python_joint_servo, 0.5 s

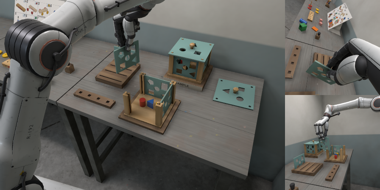R joints 20 27 66 9 97 -110, 687 -80 249, -1 3 -100, 55 84 2, 0, tips 22 56 176, 34 75 179, 10 77 178, -14 59 81, -28 54 81. Torso joints 424. Base. Camera -77 -391 711, 71 23 -67, 28 -96 -3
arm.servo_j([0.354, 0.479, 1.145, 0.154, 1.687, -1.922])
arm.gripper.move(0.000)
arm.move_thumb(0.022, 0.056, 0.176)
arm.move_index(0.034, 0.075, 0.179)
arm.move_middle(0.010, 0.077, 0.178)
arm.move_ring(-0.014, 0.059, 0.081)
arm.move_little(-0.028, 0.054, 0.081)
torso.move(0.424)
base.move(0.000, 0.000, 0.000)

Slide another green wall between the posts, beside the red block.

arm.servo_j([0.464, 0.520, 1.088, -0.130, 2.182, -2.540])
arm.move_thumb(0.026, 0.094, 0.159)
arm.move_index(0.028, 0.054, 0.169)
arm.move_middle(0.008, 0.060, 0.169)
arm.move_little(-0.027, 0.054, 0.081)
